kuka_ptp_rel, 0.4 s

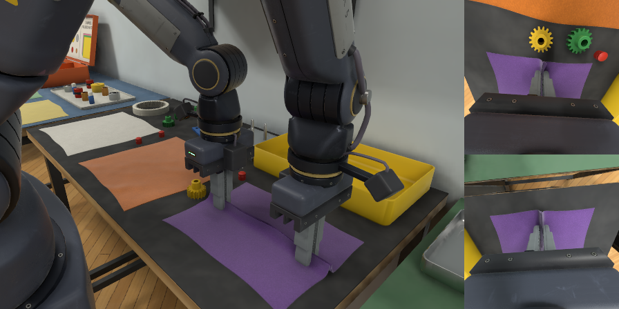R joints 19 27 -1 115 -34 35 -80, 385 -331 833, 0 0 -100, -100 5 0, 6. L joints -35 65 16 84 -37 53 -21, 395 -152 833, 0 0 -100, 100 -4 0, 3. Torso joints 497. Base. Camera 60 -515 1144, 64 65 -41, 71 -71 -1

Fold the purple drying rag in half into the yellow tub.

R: PTP_REL {A1 0.07, A2 0.20, A3 -0.05, A4 -0.11, A5 -0.07, A6 -0.13, A7 -0.04}
R: GRIP(1.3)
L: GRIP(3.5)
